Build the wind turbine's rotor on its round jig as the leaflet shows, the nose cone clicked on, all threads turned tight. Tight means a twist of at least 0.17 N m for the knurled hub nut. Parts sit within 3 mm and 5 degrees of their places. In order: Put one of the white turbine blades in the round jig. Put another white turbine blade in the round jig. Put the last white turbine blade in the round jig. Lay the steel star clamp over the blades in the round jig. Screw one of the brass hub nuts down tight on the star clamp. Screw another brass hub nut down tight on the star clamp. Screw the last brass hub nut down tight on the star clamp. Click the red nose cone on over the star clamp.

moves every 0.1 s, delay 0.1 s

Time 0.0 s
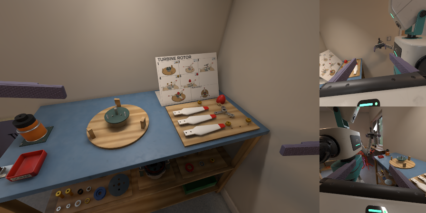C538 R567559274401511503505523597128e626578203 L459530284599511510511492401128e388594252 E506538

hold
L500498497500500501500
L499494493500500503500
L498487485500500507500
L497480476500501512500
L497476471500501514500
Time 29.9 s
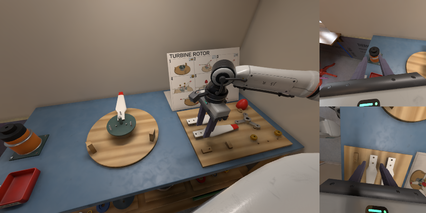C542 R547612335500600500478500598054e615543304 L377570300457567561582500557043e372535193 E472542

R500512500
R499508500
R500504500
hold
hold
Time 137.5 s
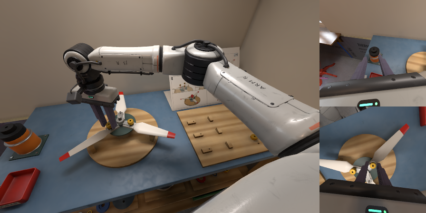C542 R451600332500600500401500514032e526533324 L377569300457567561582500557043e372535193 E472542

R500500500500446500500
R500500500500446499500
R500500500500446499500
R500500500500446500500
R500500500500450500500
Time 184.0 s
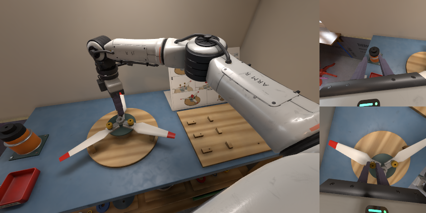C542 R457600352500600500543500410023e527530324 L377569300457567561582500557043e372535193 E472542

R500500499500531500500
R500500499500511500500
hold
hold
R500500499500499500510
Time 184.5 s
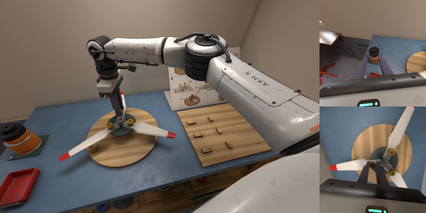C542 R457600352500600500495500400023e526529324 L377569300457567561582500557043e372535193 E472542

R500500499500499500509
hold
R500500500
R500500501500496500500
R500500501500477500500
R500500500500457500500
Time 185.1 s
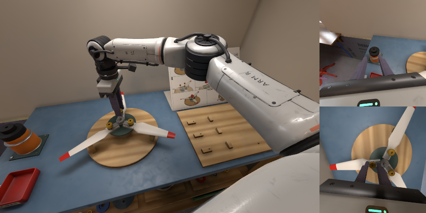C542 R457600352500600500498500400032e526529324 L377569300457567561582500557043e372535193 E472542

R500500500500448500500
R500500500500446500500
R500500500500446500500
R500500500500446500500
R500500500500446500500
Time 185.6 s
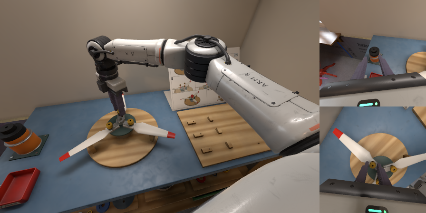C542 R457600352500600500579500439032e526531325 L377569300457567561582500557043e372535193 E472542

R500500500500446500500
R500500500500446500500
R500500500500446500500
R500500500500446500500
R500500500500446500500
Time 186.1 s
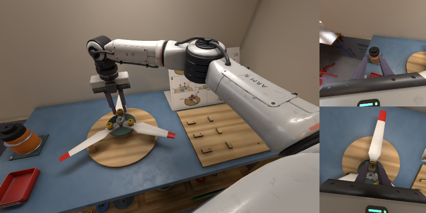C542 R457600352500600500593500537032e527532325 L377569300457567561582500557043e372535193 E472542

R500500500500446500500
R500500500499446500500
R500500500499446500500
R500500500500446500500
R500500500500446500500
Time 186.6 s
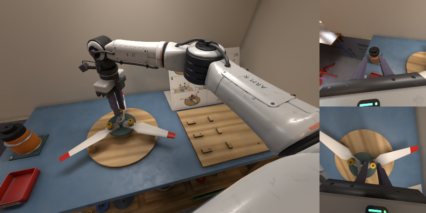C542 R457600352500600500517500599032e527533325 L377569300457567561582500557043e372535193 E472542

R500500500500446500500
R500500500500446500500
R500500500500446500500
R500500500500446500500
R500500500500447500500
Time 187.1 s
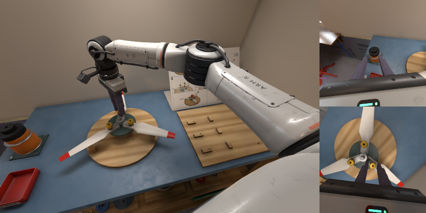C542 R457600352500600500424500565032e527534325 L377569300457567561582500557043e372535193 E472542

R500500500500447500500
R500500500500446500500
R500500500500446500500
R500500500500446500500
R500500500500446500500
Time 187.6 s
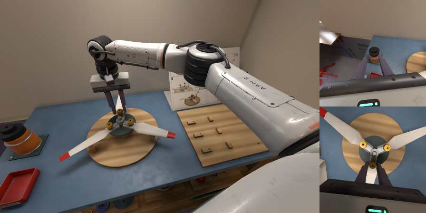C542 R457600352500600500405500469032e527534325 L377569300457567561582500557043e372535193 E472542

R500500501500450500500
R500500501500469499500
R500500500500489499500
hold
R500500500500500500468
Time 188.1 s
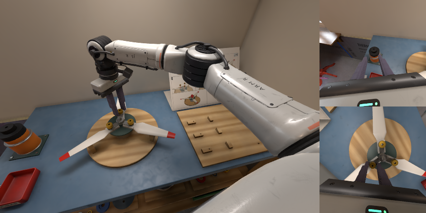C542 R457600352500600500447500415032e527535325 L377569300457567561582500557043e372535193 E472542

hold
hold
hold
hold
hold
R500500499500504500500
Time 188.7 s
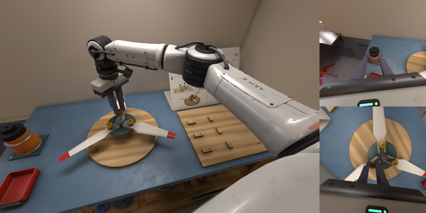C542 R457600352500600500447500415023e526535325 L377569300457567561582500557043e372535193 E472542

R500500499500521500500
R500500499500539500500
R500500500500548500500
R500500500501550500500
R500500499501550500500e502494500
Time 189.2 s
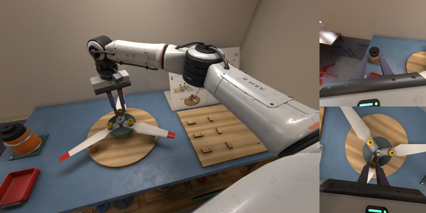C542 R457600352500600500408500460023e527535325 L377569300457567561582500557043e372535193 E472542

R500500499500549500500
R500500499500549500500
R500500499500549500500
R500500499500550500500
R500500499500550500500
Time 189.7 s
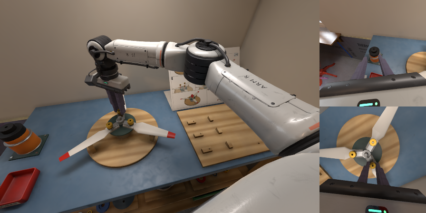C542 R457600352500600500414500550023e527533325 L377569300457567561582500557043e372535193 E472542

R500500499500549500500
R500500499500549500500
R500500499500550500500
R500500499500550500500
R500500499500549500500
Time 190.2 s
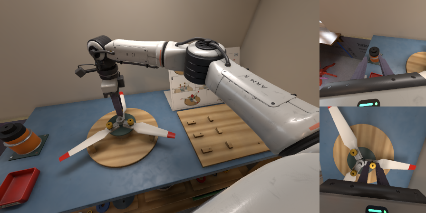C542 R457600352500600500491500600023e527532325 L377569300457567561582500557043e372535193 E472542

R500500499500549500500
R500500500500550500500
R500500500500550500500
R500500500500549500500
R500500499500548500500
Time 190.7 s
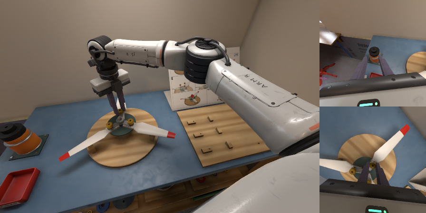C542 R457600352500600500575500566023e527532325 L377569300457567561582500557043e372535193 E472542

R500500499500544500500
R500500500500537500500
R500500500500530500500
R500500500500524500500
R500500500500514500500
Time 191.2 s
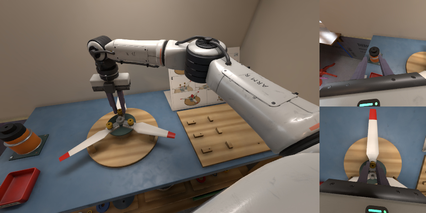C542 R457600352500600500600500504024e527531325 L377569300457567561582500557043e372535193 E472542

hold
hold
R500500501500514500500
R500500501500524500500
R500500500500517500500
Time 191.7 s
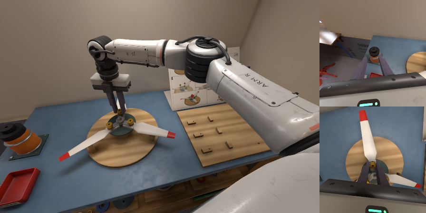C542 R457600352500600500599500483024e527531325 L377569300457567561582500557043e372535193 E472542

R500500499500506500500
hold
hold
R500500500500501500511
hold
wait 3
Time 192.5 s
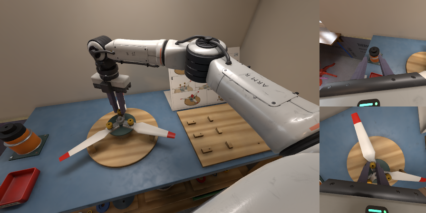C542 R457600352500600500596500474023e527531325 L377569300457567561582500557043e372535193 E472542

hold
R500496500
R500490500
R504481500501500500500
R511472502502499499500
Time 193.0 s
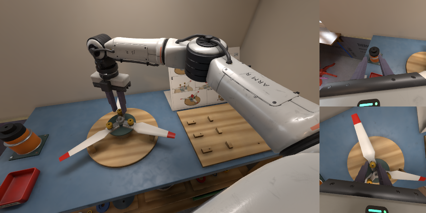C542 R457598352500600500596500473034e527530325 L377569300457567561582500557043e372535193 E472542

R524474504503498499505
R539487506506497499500
R550498509507497498508
R553502509507497498500
R552503509507497498512
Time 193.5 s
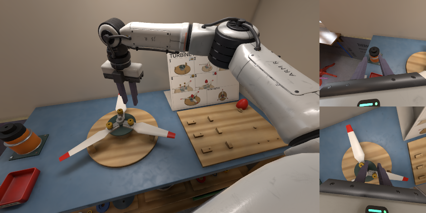C542 R473589355501600509597501477034e544523328 L377569300457567561582500557043e372535193 E472542

R552503508508497497500
R552502508508497497504
R552503508507497498500e548499493
R552503509507497498503e549500489
R552502509508497498500e548504486
